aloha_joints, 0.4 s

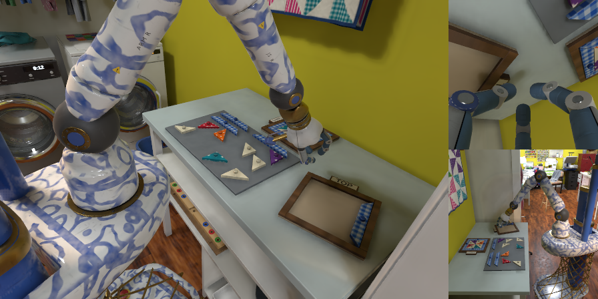R joints 55 29 17 117 -8 1 -37, 490 -338 93, 50 -28 -82, 86 10 49, 20, tips 0 -18 146, 15 9 146, -16 9 147. Torso joints 504. Base. Camera -168 -445 520, 70 43 -57, 55 -83 4
[0.968, 0.509, 0.293, 2.045, -0.145, 0.010, -0.639, 0.14, 0.000, -0.018, 0.146, 0.015, 0.009, 0.146, -0.016, 0.009, 0.147, 0.504, 0.000, 0.000, 0.000]

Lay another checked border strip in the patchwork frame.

[0.767, 0.554, 0.332, 1.888, -0.255, 0.339, -0.732, 0.14, 0.000, -0.018, 0.146, 0.015, 0.009, 0.146, -0.016, 0.009, 0.147, 0.504, 0.000, 0.000, 0.000]
